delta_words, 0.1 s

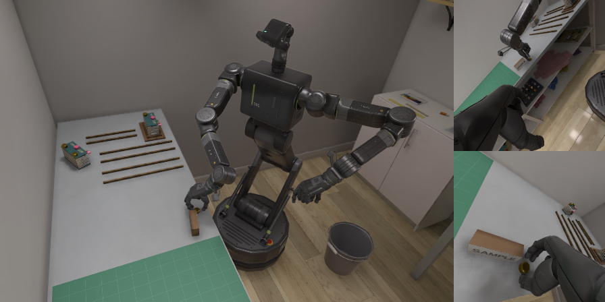R -66 963 854, 1 100 1, -99 1 12, 36, tips 15 21 124, 23 73 125, 7 72 126, -10 40 66, -21 39 59. L 365 845 811, 0 100 0, 100 0 5, 52, tips 15 -1 124, 15 -93 125, 6 -44 74, -9 -40 66, -21 -39 60. Base. Camera 1811, 4 61 80, 100 -6 0

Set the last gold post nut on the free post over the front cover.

R down 12 tipaway 0 open 1t500500500i500500500m500500500r500500499l500500500 L right 0 open 1t500500500m500500500r500500500l500500500 B500500500
